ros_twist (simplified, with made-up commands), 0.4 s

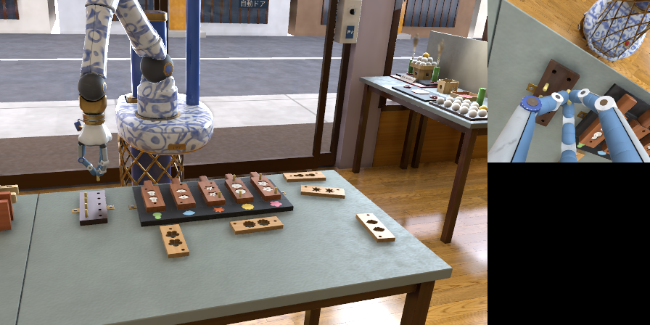R 351 -221 90, 0 -1 -100, 0 100 -1, 2, tips 0 -8 146, 7 4 146, -9 5 146. Base. Camera 1715 -233 664, -88 30 -37, 30 95 5

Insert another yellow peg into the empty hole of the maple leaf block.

twist: {linear: {x: 0.019, y: 0.231, z: 0.010}, angular: {x: 0.01, y: 0.01, z: 0.00}}
gripper: {position: 0.002}
thumb: {thumb_x: 0.000, thumb_y: 0.000, thumb_z: 0.000}
index: {index_x: 0.000, index_y: 0.000, index_z: 0.000}
middle: {middle_x: 0.000, middle_y: 0.000, middle_z: 0.000}
cmd_vel: {linear: {x: 0.000, y: 0.000}, angular: {z: 0.000}}
